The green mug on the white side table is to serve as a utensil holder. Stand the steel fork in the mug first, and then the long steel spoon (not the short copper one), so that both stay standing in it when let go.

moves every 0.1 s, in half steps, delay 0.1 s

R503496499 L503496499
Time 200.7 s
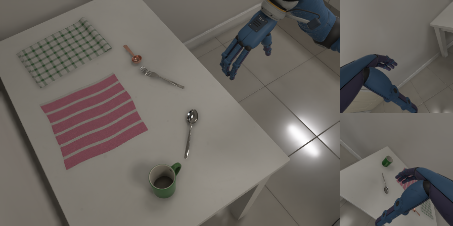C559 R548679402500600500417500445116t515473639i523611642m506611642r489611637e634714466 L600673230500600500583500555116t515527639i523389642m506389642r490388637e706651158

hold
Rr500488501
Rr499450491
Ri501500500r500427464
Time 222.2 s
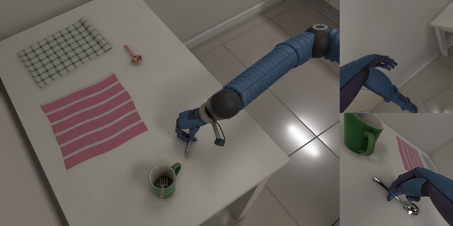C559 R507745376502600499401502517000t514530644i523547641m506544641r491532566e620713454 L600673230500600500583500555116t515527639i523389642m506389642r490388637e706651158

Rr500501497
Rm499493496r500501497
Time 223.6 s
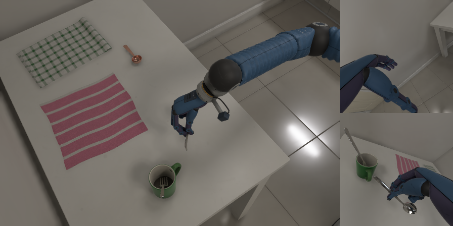C559 R503717369501597475400502503000t515532644i524547642m507544642r491535558e618709453 L600673230500600500583500555116t515527639i523389642m506389642r490388637e706651158

R477422446456478499500
R474432442457478497500
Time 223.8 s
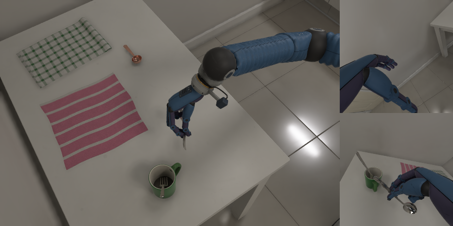C559 R501710364504593464400503497000t515532644i524547642m507544642r491535558e615711449 L600673230500600500583500555116t515527639i523389642m506389642r490388637e706651158

R475442438455478496500
R475452438456478494500
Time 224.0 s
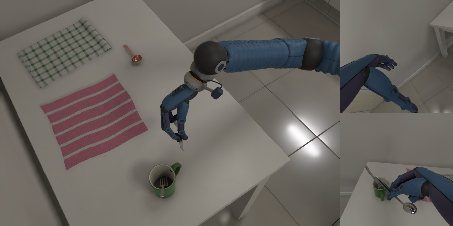C559 R498701355510584447401503486000t515532644i524547642m507544642r491535558e611715442 L600673230500600500583500555116t515527639i523389642m506389642r490388637e706651158

R474464439456478492500
R474474439457478490500
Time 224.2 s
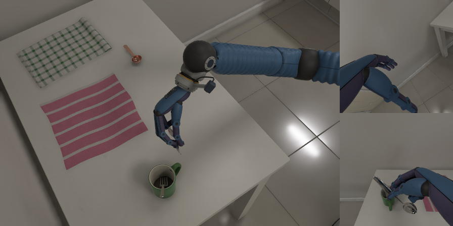C559 R495696348517574435403502477000t515532644i524547642m507544642r491535558e607718434 L600673230500600500583500555116t515527639i523389642m506389642r490388637e706651158

R475486445458478488500
R478492451461480488500
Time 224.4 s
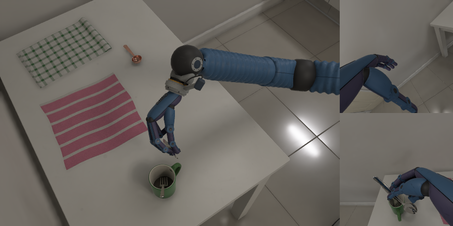C559 R493693341526562426405502468000t515532644i524547642m507544642r491535558e603722424 L600673230500600500583500555116t515527639i523389642m506389642r490388637e706651158

R481500455465482488500
R484504457472486488500
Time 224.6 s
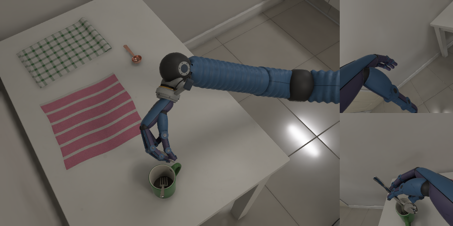C559 R490693336534549420408501461000t515532644i524547642m507544642r491535558e600724415 L600673230500600500583500555116t515527639i523389642m506389642r490388637e706651158

R489508465482490491500
R492508474
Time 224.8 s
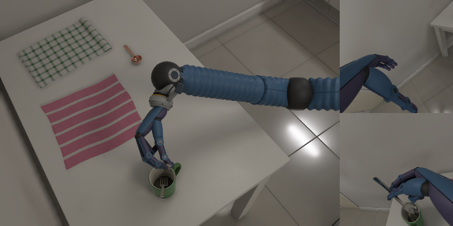C559 R489693332539542418410501457000t514532644i524547642m507544642r491535558e598725408 L600673230500600500583500555116t515527639i523389642m506389642r490388637e706651158

R498506485497500501500i498494497m498489493
hold
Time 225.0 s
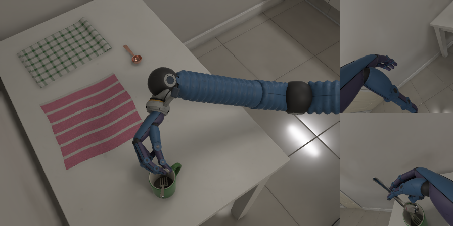C559 R488694329542538418411501455000t514532644i524547642m507544642r491535558e597726404 L600673230500600500583500555116t515527639i523389642m506389642r490388637e706651158

R503496499500500500500
R503494499
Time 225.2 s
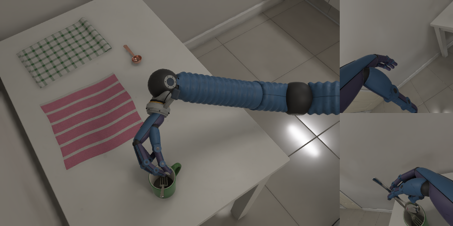C559 R488695328542538417411501455000t514533644i524548642m505544642r491535558e597726404 L600673230500600500583500555116t515527639i523389642m506389642r490388637e706651158

hold
hold
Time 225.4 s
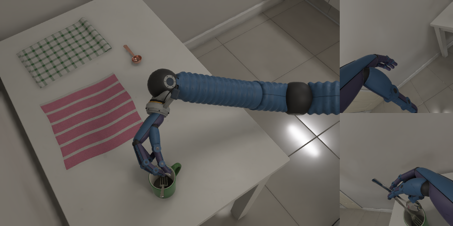C559 R488695328542538417411501455000t514534644i524548642m504543642r491535558e596726404 L600673230500600500583500555116t515527639i523389642m506389642r490388637e706651158

R504498500496502495500t502515498i498491496
R506504501493502489500
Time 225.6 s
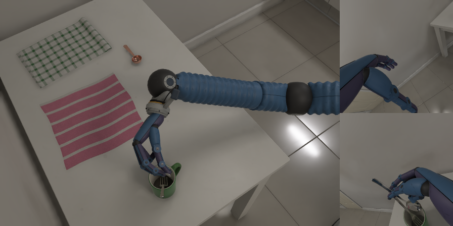C559 R488695328542537417411501455000t514534644i524548642m504543642r491535558e596726404 L600673230500600500583500555116t515527639i523389642m506389642r490388637e706651158

R506518501491504485500
R506530501489504487500
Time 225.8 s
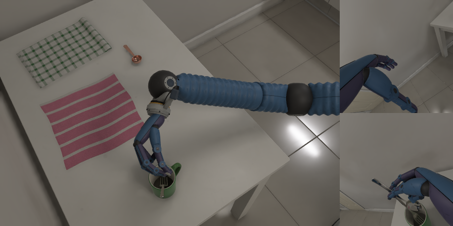C559 R488696328543532416410504456000t515534644i524548642m504543642r491535558e597728403 L600673230500600500583500555116t515527639i523389642m506389642r490388637e706651158

R506542501494502491500
R504546500
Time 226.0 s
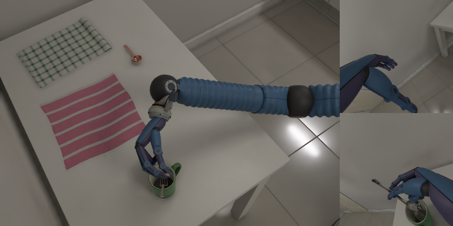C559 R488700329543527414410507457000t515534644i524548642m504543642r491535558e599731403 L600673230500600500583500555116t515527639i523389642m506389642r490388637e706651158

R502546501t500515499
R503544502
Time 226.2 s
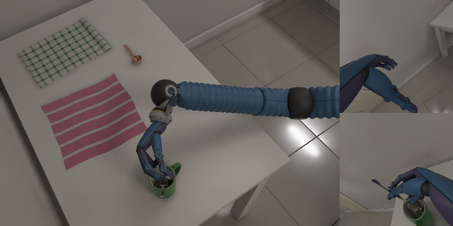C559 R489705329543527414410507457000t515534644i524548642m504543642r491535558e600733403 L600673230500600500583500555116t515527639i523389642m506389642r490388637e706651158

R503538502
R502530501
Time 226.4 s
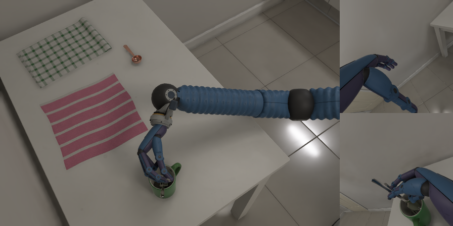C559 R489711329543527414410507457000t514534644i524548642m504543642r491535558e601736403 L600673230500600500583500555116t515527639i523389642m506389642r490388637e706651158

R503522499
R504514500t500511499i498493497m501492494
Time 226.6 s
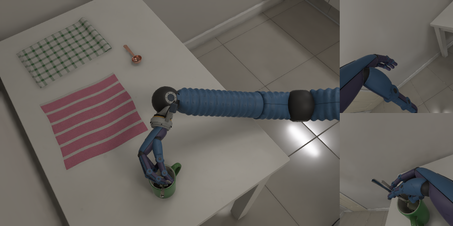C559 R488713329543527414410507457000t514534644i524548642m504543642r491535558e602737403 L600673230500600500583500555116t515527639i523389642m506389642r490388637e706651158

R504504500t500504500i499498499m501497498
Rt500499500i500501500m499500500
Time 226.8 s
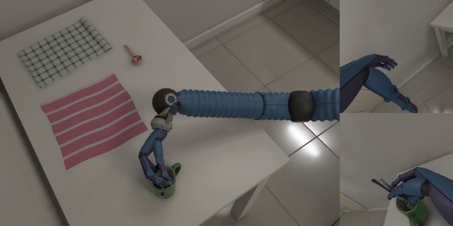C559 R489716329543527414410507457000t514534644i524548642m504543642r491535558e603738403 L600673230500600500583500555116t515527639i523389642m506389642r490388637e706651158

Rm499501500
Rt500499500i500501500
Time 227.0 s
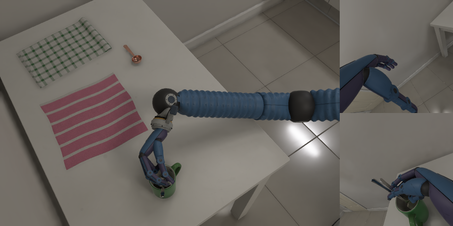C559 R489716329543527414410507457000t514533644i524549642m505544642r491535558e603738403 L600673230500600500583500555116t515527639i523389642m506389642r490388637e706651158

Rm500501499
R502496501t500497501i500503500m500503500
